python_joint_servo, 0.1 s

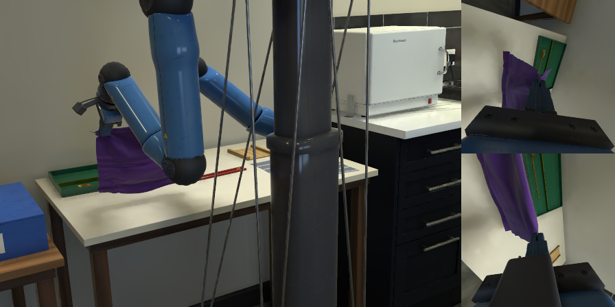R joints -51 -1 132 -39 -106 -45, 411 -19 238, 65 -15 -74, 72 -17 67, 2. L joints 3 -10 142 11 -91 -102, 459 193 238, 65 -16 -75, 73 -17 67, 2. Torso joints 722. Base. Camera -932 917 568, 73 -63 -26, -66 -75 -4
right.servo_j([-0.896, -0.014, 2.304, -0.678, -1.846, -0.786])
right.gripper.move(0.002)
left.servo_j([0.051, -0.181, 2.474, 0.189, -1.583, -1.781])
left.gripper.move(0.002)
torso.move(0.722)
base.move(0.000, 0.000, 0.000)

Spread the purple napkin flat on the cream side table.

right.servo_j([-0.920, -0.020, 2.318, -0.697, -1.857, -0.778])
right.gripper.move(0.000)
left.servo_j([0.059, -0.200, 2.497, 0.196, -1.581, -1.786])
left.gripper.move(0.003)
base.move(-0.020, 0.003, 0.000)
